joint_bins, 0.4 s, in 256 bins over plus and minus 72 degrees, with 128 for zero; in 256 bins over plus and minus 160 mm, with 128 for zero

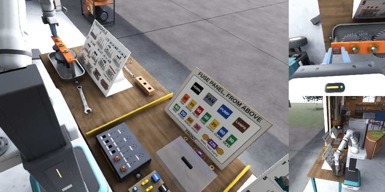R joints 25 35 93 0 52 -120, 580 -243 169, 0 1 -100, -100 -8 0, 26. Torso joints 578. Base. Camera -583 -52 774, 52 -47 -71, -56 -82 13

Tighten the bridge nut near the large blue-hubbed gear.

128 128 128 128 128 145 29 128 128 128 128
